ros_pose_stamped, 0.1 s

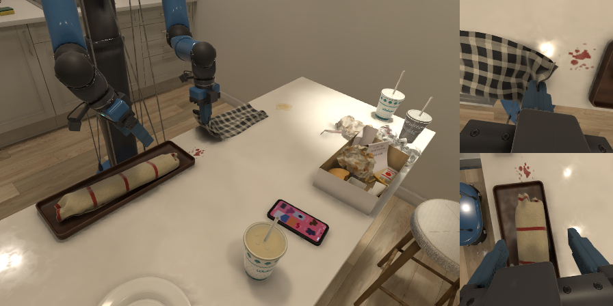R 602 -279 1075, 18 46 -87, 98 2 21, 94. L 567 7 996, 11 1 -99, -2 -100 -1, 2. Base. Camera 1208 -597 1560, -51 59 -63, 71 70 9
right_pose: {position: {x: 0.6021, y: -0.2789, z: 1.0750}, orientation: {x: -0.661, y: -0.707, z: -0.236, w: 0.093}}
right_gripper: {position: 0.0939}
left_pose: {position: {x: 0.5670, y: 0.0065, z: 0.9964}, orientation: {x: -0.999, y: 0.008, z: -0.054, w: 0.005}}
left_gripper: {position: 0.0025}
base: {forward: 0.0000, left: 0.0000, turn_left: 0.000}

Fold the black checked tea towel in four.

right_pose: {position: {x: 0.6022, y: -0.2788, z: 1.0747}, orientation: {x: -0.661, y: -0.707, z: -0.236, w: 0.093}}
left_pose: {position: {x: 0.5665, y: 0.0223, z: 1.0130}, orientation: {x: -0.998, y: 0.007, z: -0.069, w: -0.005}}
left_gripper: {position: 0.0000}
